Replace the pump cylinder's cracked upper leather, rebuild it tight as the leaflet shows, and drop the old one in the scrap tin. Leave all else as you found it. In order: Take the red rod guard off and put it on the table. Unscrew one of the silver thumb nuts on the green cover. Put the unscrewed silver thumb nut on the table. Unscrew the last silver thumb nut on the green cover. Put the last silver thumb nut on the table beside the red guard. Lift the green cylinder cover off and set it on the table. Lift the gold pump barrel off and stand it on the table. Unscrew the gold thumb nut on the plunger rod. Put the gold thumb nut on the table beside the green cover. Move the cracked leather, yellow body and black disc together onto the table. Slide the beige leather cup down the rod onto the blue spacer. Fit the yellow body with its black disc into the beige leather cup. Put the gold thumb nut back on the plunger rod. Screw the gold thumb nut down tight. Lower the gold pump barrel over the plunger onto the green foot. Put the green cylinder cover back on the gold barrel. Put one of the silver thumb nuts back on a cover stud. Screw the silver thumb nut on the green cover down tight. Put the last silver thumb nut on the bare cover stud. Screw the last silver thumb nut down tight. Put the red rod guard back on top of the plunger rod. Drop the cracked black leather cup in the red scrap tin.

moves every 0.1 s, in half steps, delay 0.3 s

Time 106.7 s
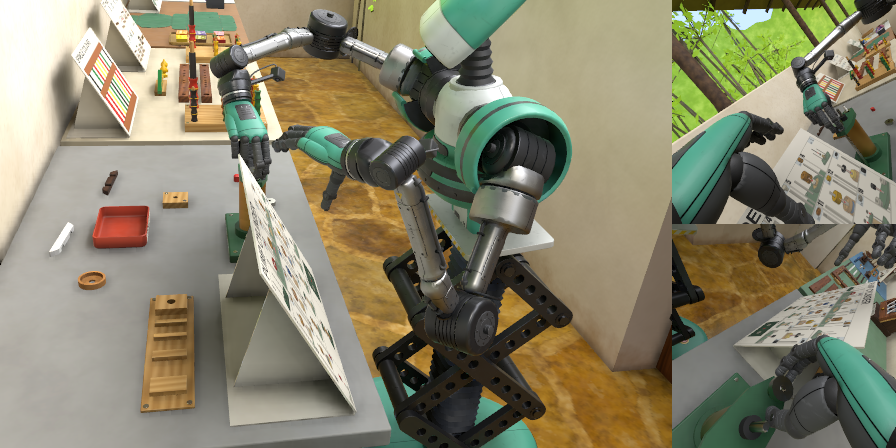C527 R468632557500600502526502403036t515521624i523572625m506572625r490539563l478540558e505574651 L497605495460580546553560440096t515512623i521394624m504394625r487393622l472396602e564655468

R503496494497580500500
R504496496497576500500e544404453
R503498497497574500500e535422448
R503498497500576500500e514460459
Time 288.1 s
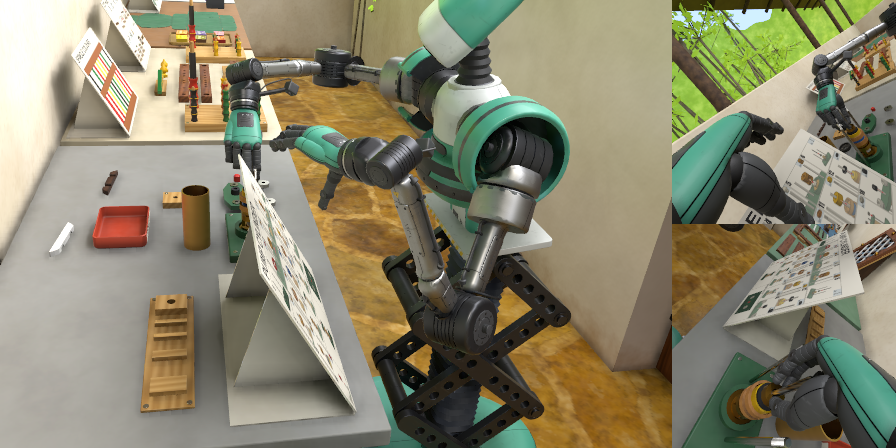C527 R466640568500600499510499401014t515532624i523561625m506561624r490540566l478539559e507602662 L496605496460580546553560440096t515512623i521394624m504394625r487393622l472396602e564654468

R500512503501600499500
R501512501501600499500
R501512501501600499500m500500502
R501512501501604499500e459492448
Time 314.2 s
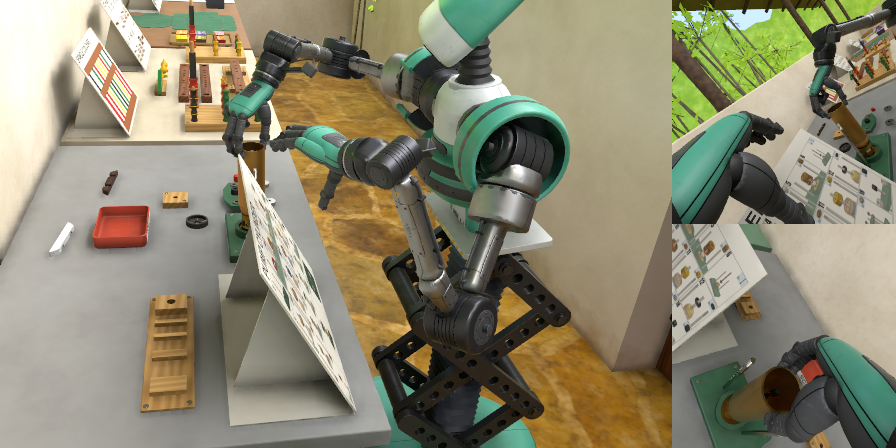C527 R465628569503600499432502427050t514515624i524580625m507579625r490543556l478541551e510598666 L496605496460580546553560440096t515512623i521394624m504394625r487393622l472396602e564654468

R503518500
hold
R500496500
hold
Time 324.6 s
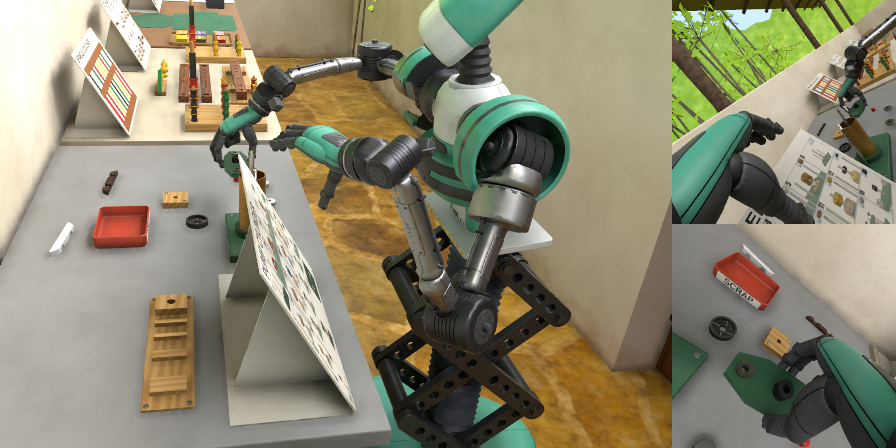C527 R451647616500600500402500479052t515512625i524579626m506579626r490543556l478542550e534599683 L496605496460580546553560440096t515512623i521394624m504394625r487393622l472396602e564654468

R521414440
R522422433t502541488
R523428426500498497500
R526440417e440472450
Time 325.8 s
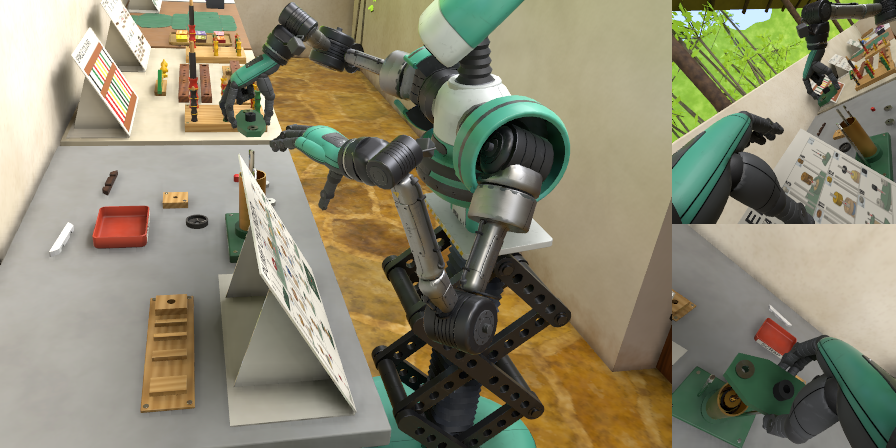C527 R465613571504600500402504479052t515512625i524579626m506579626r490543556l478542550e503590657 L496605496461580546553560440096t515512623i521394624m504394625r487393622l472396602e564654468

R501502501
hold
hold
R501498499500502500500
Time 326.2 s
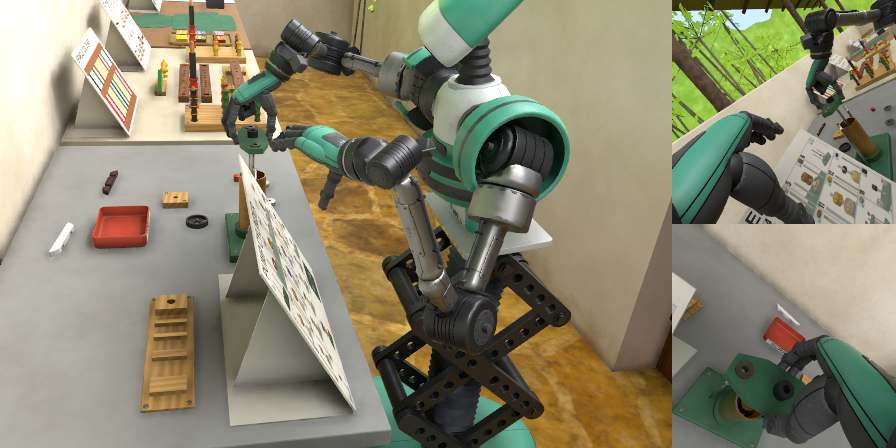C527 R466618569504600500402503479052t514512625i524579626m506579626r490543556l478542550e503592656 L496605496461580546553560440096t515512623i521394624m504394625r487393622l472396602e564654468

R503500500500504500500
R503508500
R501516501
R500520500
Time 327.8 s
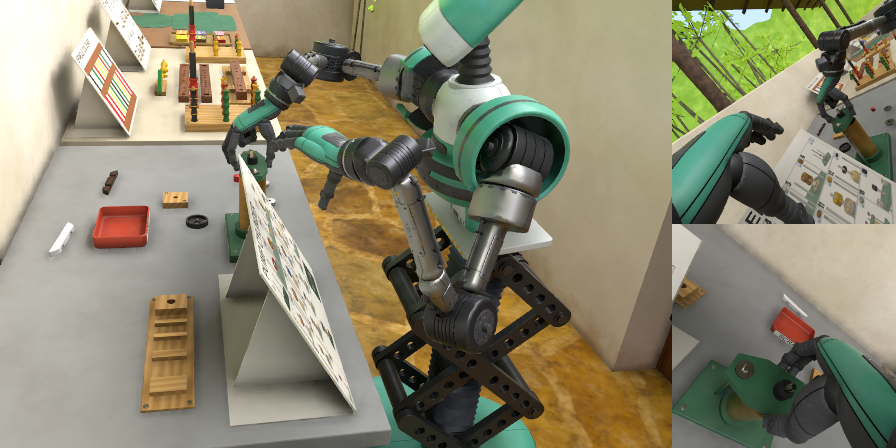C527 R466634569504600500402503480052t514512625i524579626m506579626r490543556l478542550e504598658 L496605496461580546553560440096t515512623i521394624m504394625r487393622l472396602e564654468

R503500500
hold
hold
R500504500t502522496i499489498m500489497
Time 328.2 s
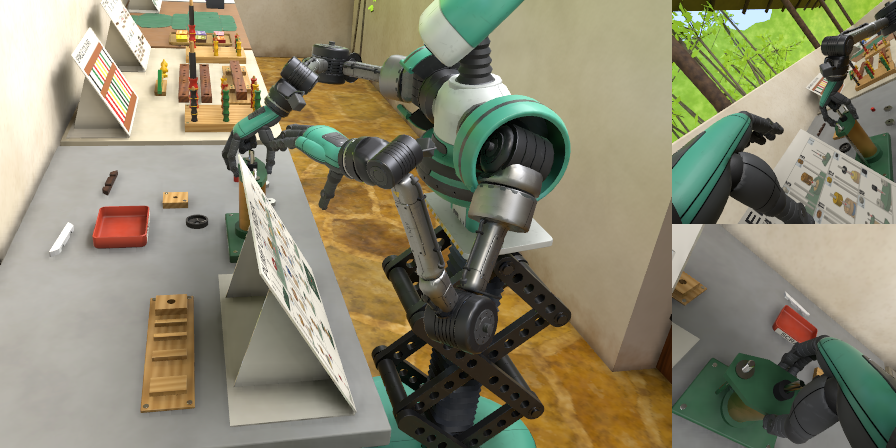C527 R466637569503600499402503480052t514512625i524579626m506579626r490543556l478542550e504599659 L496605496460580546553560440096t515512623i521394624m504394625r487393622l472396602e564654468

Rt501500500i500500501m500499500
Rt500499500i500501500m500501500
Rt500499500i500502500m500502500
Rt500499500i500502500m500502500
Rt500499500i500503500m500503500
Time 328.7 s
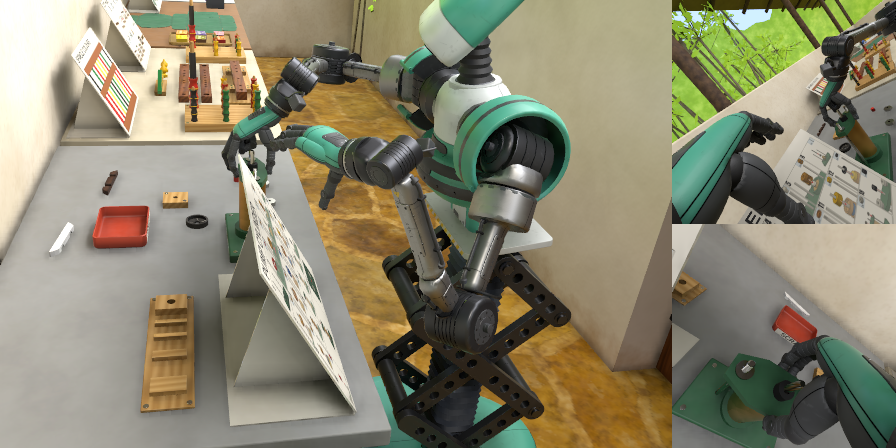C527 R466637569503600499402503480055t515510625i524580626m506580626r490543556l478542550e504599659 L496605496460580546553560440096t515512623i521394624m504394625r487393622l472396602e564654468

Rt500494500i500508500m500507500r500500503l500499503
Rt500495500i500506500r500499504
Rt501498500i500503500m500503500r500498507l501498506
Rl501499503
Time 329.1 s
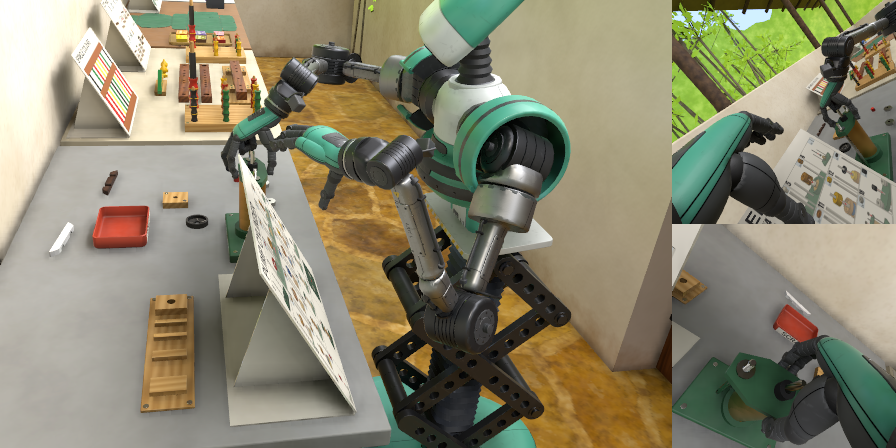C527 R466637569504600499402503480062t514507625i524584626m506584626r490542556l478542551e504599659 L496605496460580546553560440096t515512623i521394624m504394625r487393622l472396602e564654468

Rr500500504l501498503
Rt500501500r500500502l501499503
R500482500r500500502
R501452501t500501500r500500502
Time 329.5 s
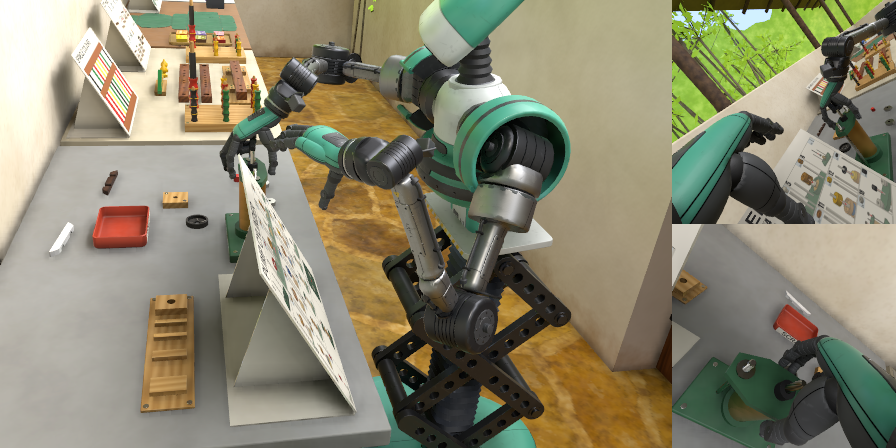C527 R466637569504600499402503480067t515505624i524588626m506587626r490541563l479539556e504599658 L496605496460580546553560440096t515512623i521394624m504394625r487393622l472396602e564654468

R502428504500498500500l500500501
R502416513500494500500e506462508
R501432531500484500500e521474528
R500470552499472501500e543498554
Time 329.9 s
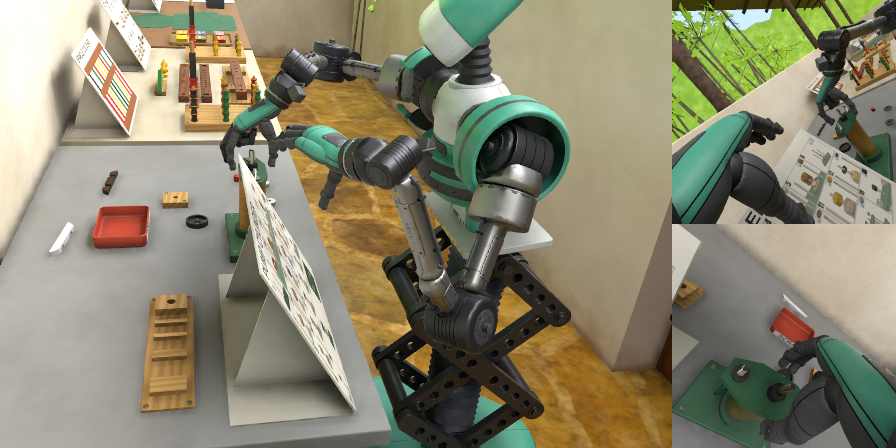C527 R466628569504600499402503480067t515506624i524588626m506587626r490541566l479539559e504596658 L496605496460580546553560440096t515512623i521394624m504394625r487393622l472396602e564654468

R501506569499464501500r500499500
R500524576500462500500
R500532574500462500500
R499536571499462501500
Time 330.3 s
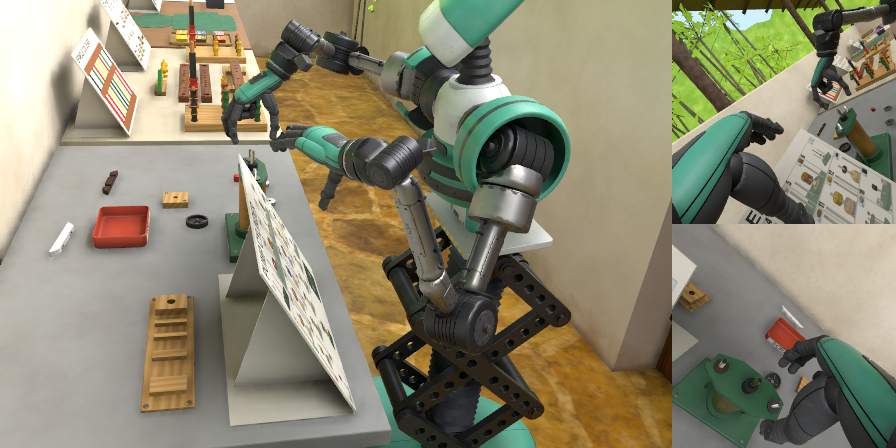C527 R466621579503600500408502462066t515506624i524588626m506587626r490541566l479539559e512594668 L496605496460580546553560440096t515512623i521394624m504394625r487393622l472396602e564654468

R501540572499462501500
R501542572500462500500
R501544572500462500500
R500548574499462501500
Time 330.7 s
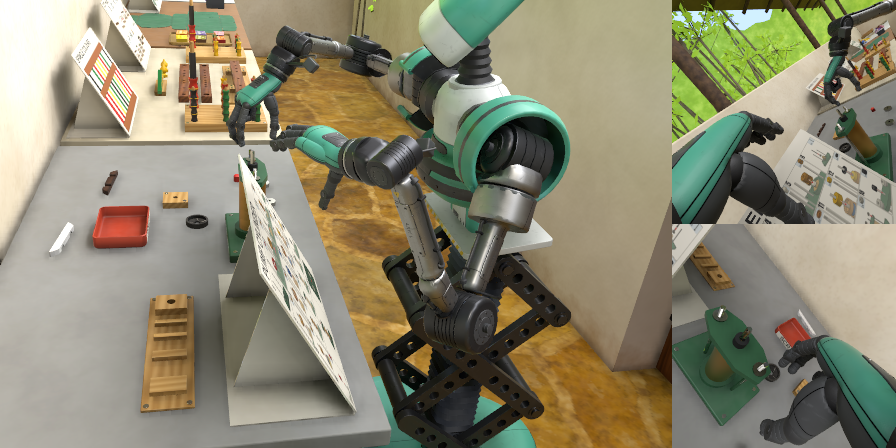C527 R466628595502600500422502437066t515506624i524588626m506587626r490540566l479539559e529597681 L496605496460580546553560440096t515512623i521394624m504394625r487393622l472396602e564654468

R500550574499462501500
R499552571499462501500
R499554571501460501500
R500556574501460501500
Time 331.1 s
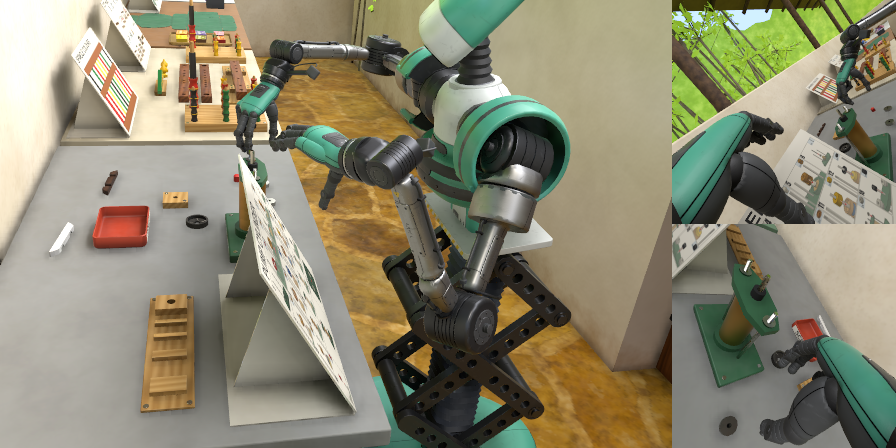C527 R466639611502600500443501418066t515506624i524588626m506587626r490540566l479539559e541597687 L496605496460580546553560440096t515512623i521394624m504394625r487393622l472396602e564654468

R500558574499462501500
R498562572499462501500
R501562566500464500500
R500560558500468500500
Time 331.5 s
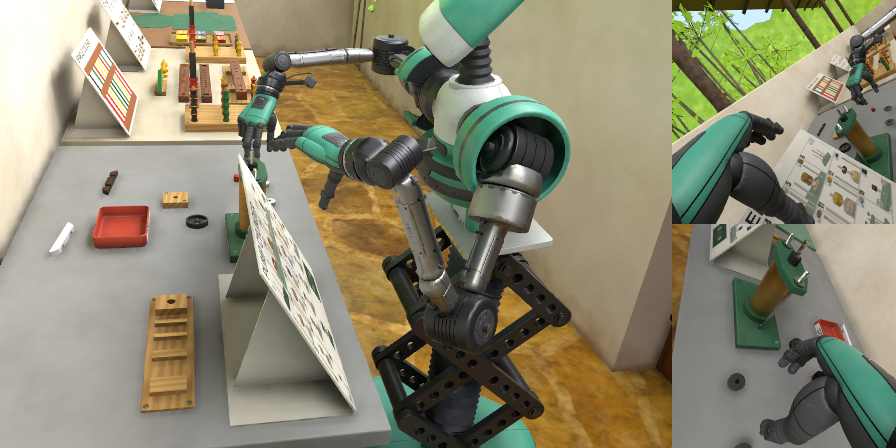C527 R466651627501600500469500405066t515506624i524588626m506587626r490540566l479539559e545597688 L496605496460580546553560440096t515512623i521394624m504394625r487393622l472396602e564654468

R499552542500476503500
R499544527501486501500
R500528514500492500500
hold
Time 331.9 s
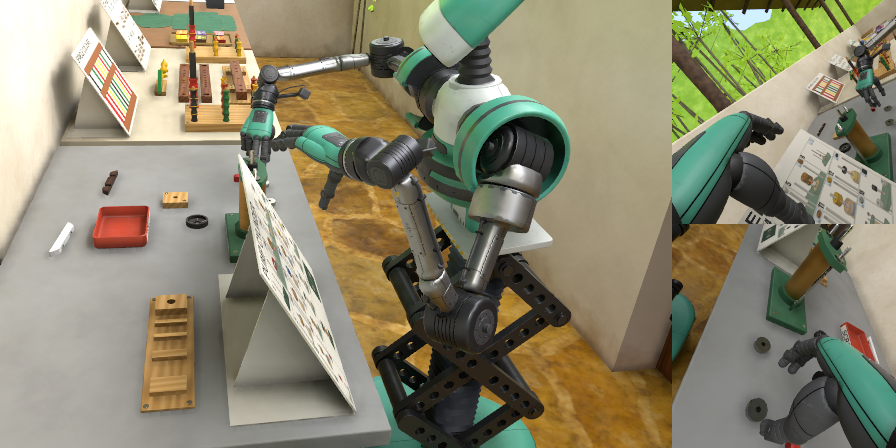C527 R466664639500600499491499400066t515506624i524588626m506587626r490540566l479539559e543599687 L496605496460580546553560440096t515512623i521394624m504394625r487393622l472396602e564654468

R500502500
hold
hold
hold
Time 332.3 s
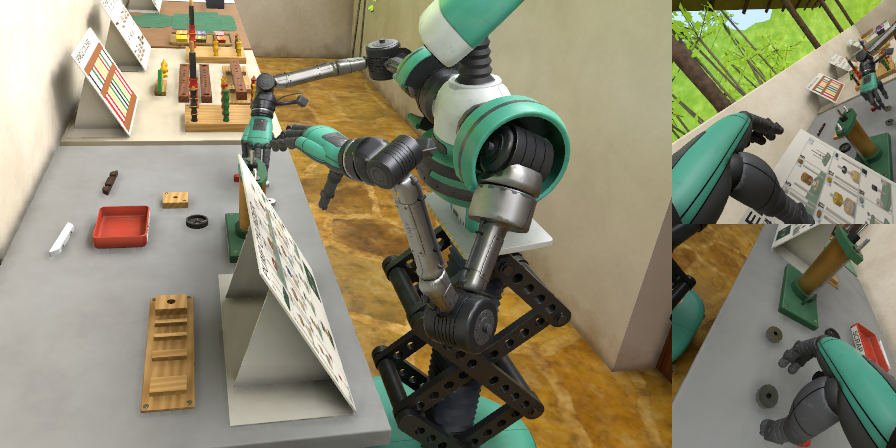C527 R466668641500600499495499400066t515506624i524588626m506587626r490540566l479539559e541600687 L496605496460580546553560440096t515512623i521394624m504394625r487393622l472396602e564654468

R500518500t500502500m500497500
R500534500t500505500i500497500m500495500
R500536500m500495500
R499526499t500504500
R500516500i500497500
hold
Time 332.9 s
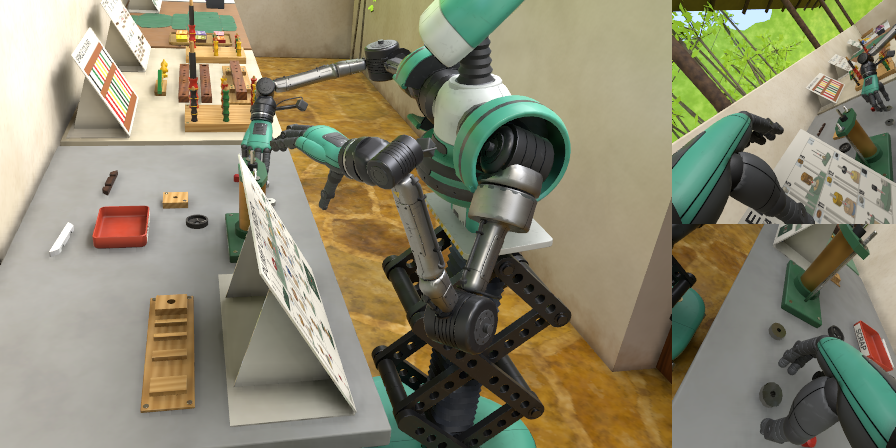C527 R466673641501600499495499400061t515509625i524586626m506584626r490540566l479539559e540601686 L496605496460580546553560440096t515512623i521394624m504394625r487393622l472396602e564654468

Ri500497500
R500498500t500507499m500496499
Rt500501500m500499500
hold
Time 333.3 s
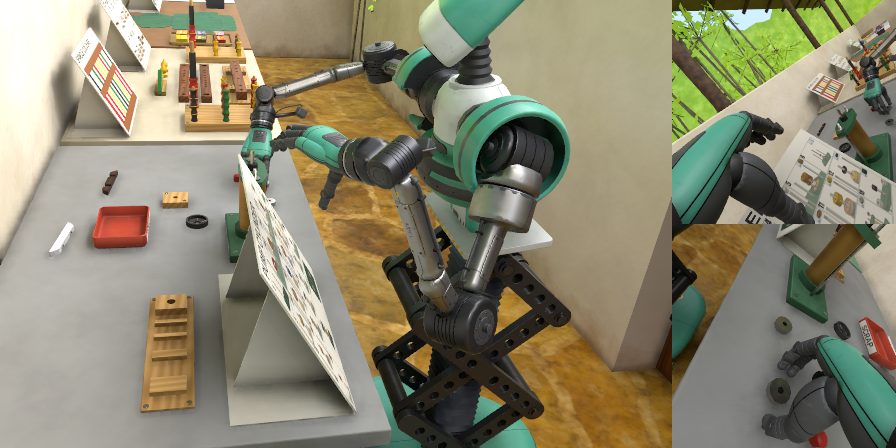C527 R466676641500600499495499400056t515512624i524582626m506582626r490540566l479539559e540602686 L496605496460580546553560440096t515512623i521394624m504394625r487393622l472396602e564654468

hold
Rm500501500
Rt500499500
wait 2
Rt500505500i500495500m500495500
hold
R499500499i500495500m500495500
Rt500504500i500493500m500495500
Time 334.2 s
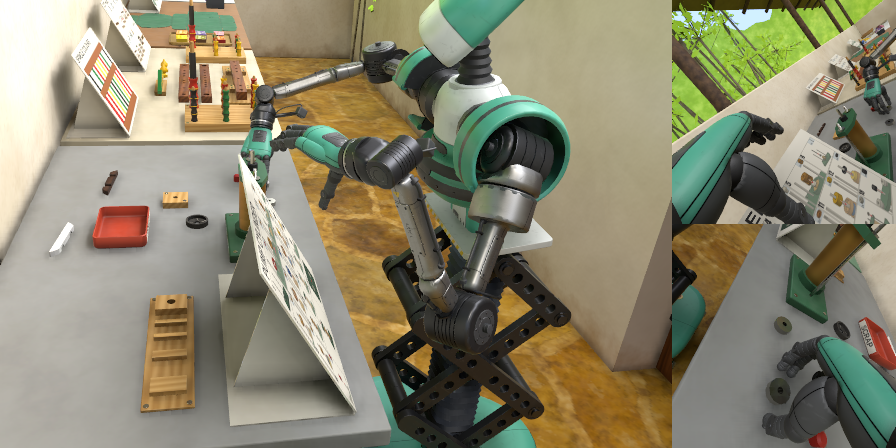C527 R465676641500600499495499400054t515513624i524581626m506581626r490540566l479539559e540602686 L496605496460580546553560440096t515512623i521394624m504394625r487393622l472396602e564654468

Rt500504500i500493500m500495500
Rt500504500i500493500m500495500
Rt500504500i500493500m500495500
Rt500504500i500493500m500495500
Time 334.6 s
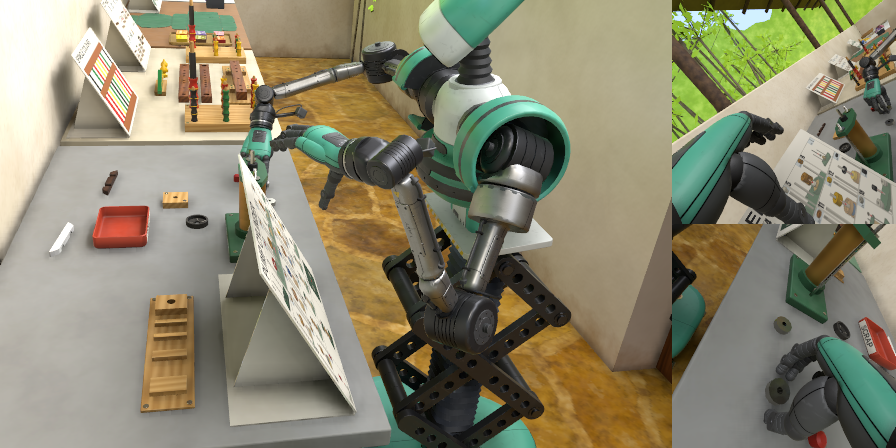C527 R465676641500600499495499400040t515518625i524573626m506574626r490540566l479539559e540602686 L496605496460580546553560440096t515512623i521394624m504394625r487393622l472396602e564654468

Rt500505500i500492499m500495500
Rt500505500i500497499m500495500
Rt500500499m500495500
R501498501m500494500
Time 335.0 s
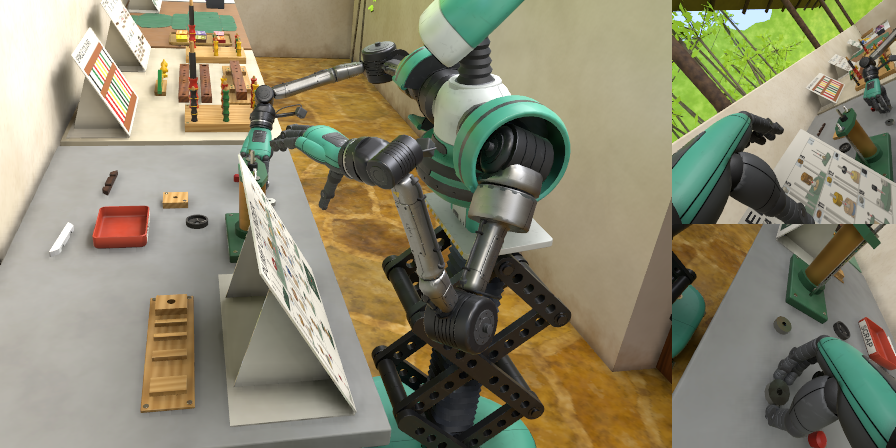C527 R465676641500600499495499400029t515523625i524565626m506568626r490540566l479539559e540602686 L496605496460580546553560440096t515512623i521394624m504394625r487393622l472396602e564654468

R501486501t500505499i499497499m500499499
R500468500t501512498i499495499m500498498r500501499l500501499
R500446492500502500500t501516498i499495499m500497498r500500497l501500497
R502426480500504500500t501513498i499494499l501500497
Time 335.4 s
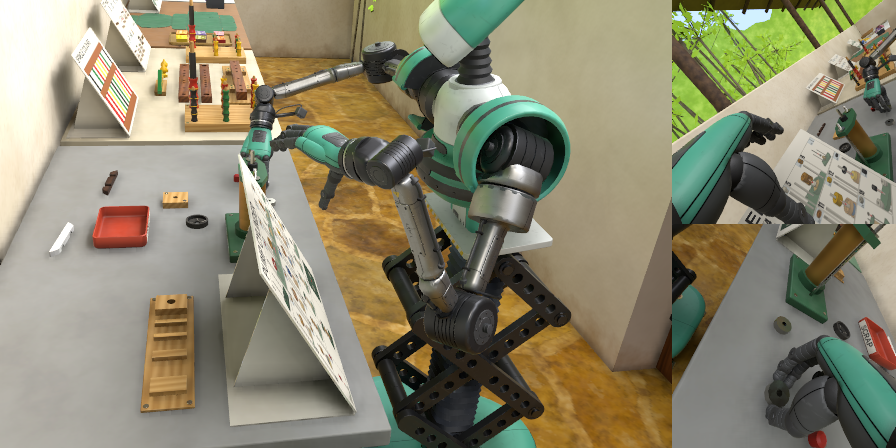C527 R465676641500600499495499400027t515521624i524564625m506562626r490540566l479539559e540602686 L496605496460580546553560440096t515512623i521394624m504394625r487393622l472396602e564654468

R503416465501506499500i499493498m500495498r500500497l501501497
R504416449501508499500t500512497i499491497m500494497r500500497l501501497
R502422436500510500500t500514496m500493497r500500497
R503426429500514500500t501516496r500500497l500500498
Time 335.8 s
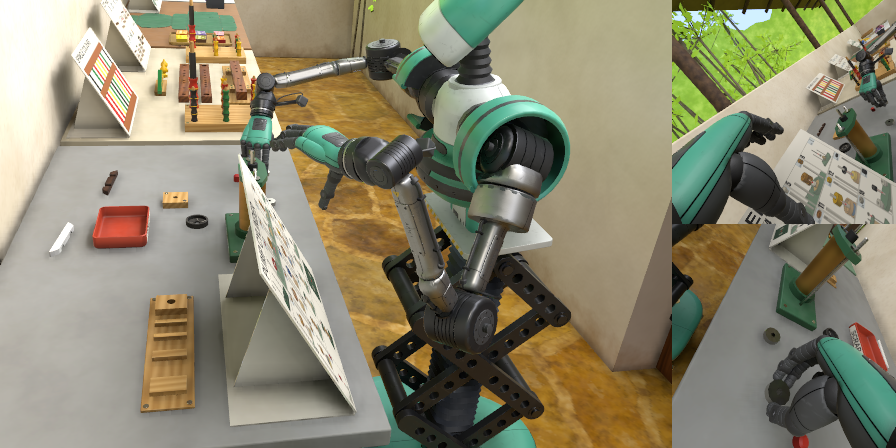C527 R465663639500600499493499400025t515525625i524565626m506564626r490540563l479539557e542599687 L496605496460580546553560440096t515512623i521394624m504394625r487393622l472396602e564654468

R503430423500514500500r500501497l500500498
R502434419500514500500
R503440418499514499500r500501498l500501498e467498488
R504444414499516499500e464496486
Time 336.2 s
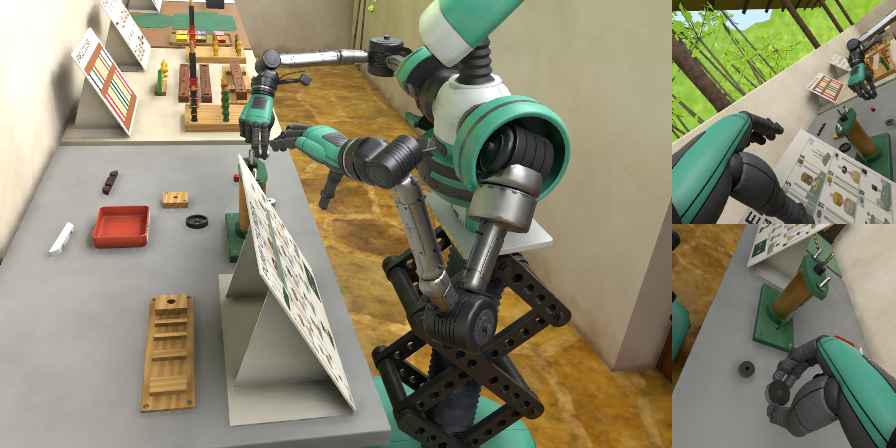C527 R466646624500600500484500401024t515525624i524564625m506563625r490540560l479540554e540598686 L496605496460580546553560440096t515512623i521394624m504394625r487393622l472396602e564654468

R504446414500516500500e456492480
R504448411500516500500r500501499l500501499
R503450409500516500500
R504454408500516500500
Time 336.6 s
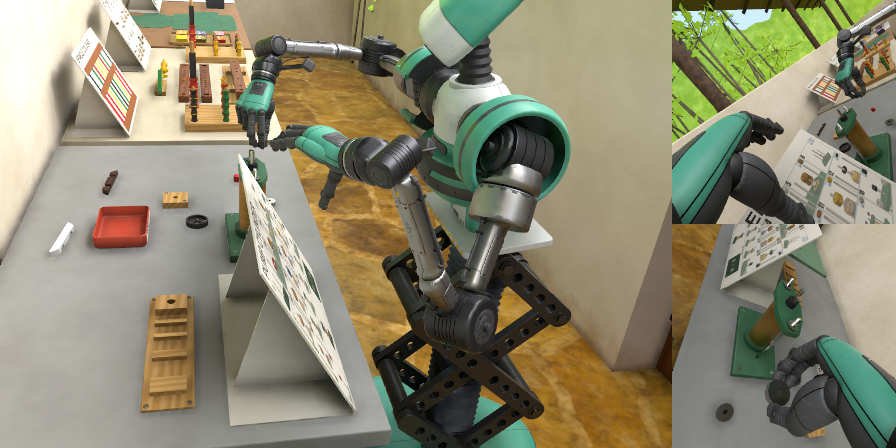C527 R467633606501600500473500404024t515525624i525564625m506563625r490541557l479541551e532598683 L496605496460580546553560440096t515512623i521394624m504394625r487393622l472396602e564654468

R505458406499516501500t502516496i498492498r499501499
R504460405499518501500
R504466405500518500500
R504476402499518499500
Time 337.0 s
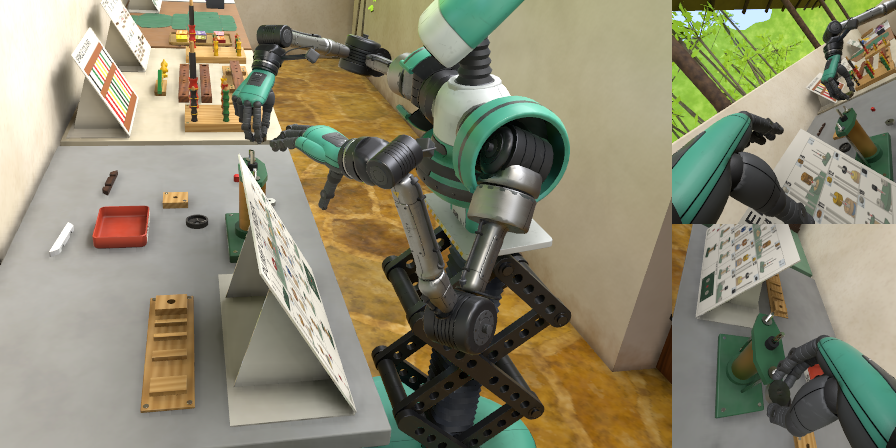C527 R467623586501600500462501408024t515525624i525564625m506563625r490542556l478542551e519596675 L496605496460580546553560440096t515512623i521394624m504394625r487393622l472396602e563654468

R504490411497516500500e453482442
R503510429499512501500
R501524455499508501500
R501532479500504500500
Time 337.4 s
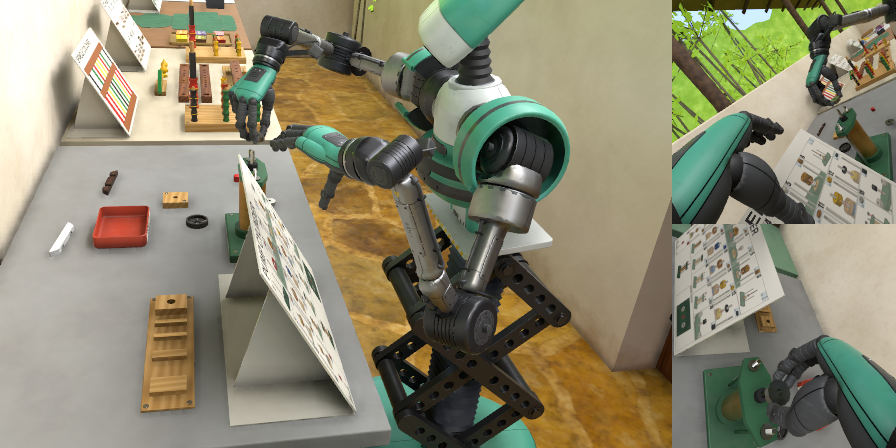C527 R468616565501600500450500413024t515525624i524564626m506563625r490543556l478542551e506592661 L496605496460580546553560440096t515512623i521394624m504394625r487393622l472396602e564654468

R501526496500502500500
hold
hold
hold
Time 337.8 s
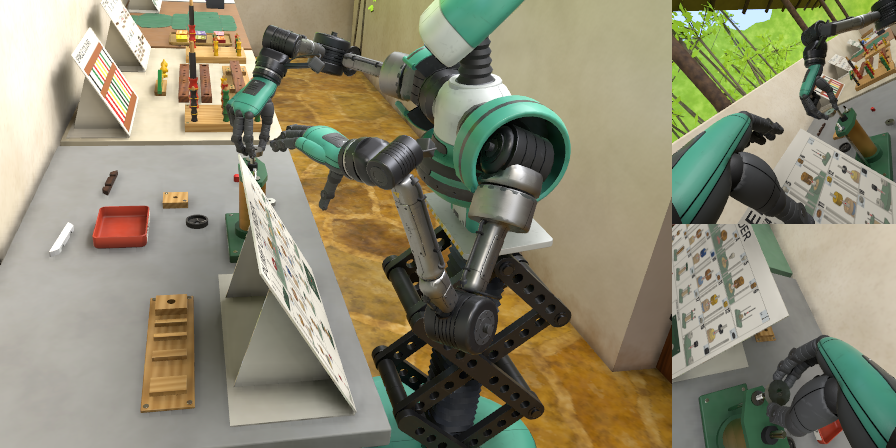C527 R468622556501600500446500416024t515525624i524564626m506563625r490543556l478542551e503593657 L496605496460580546553560440096t515512623i521394624m504394625r487393622l472396602e564654468

hold
R500502497499500499500
R498508493498500496500
R500516494
R501522499
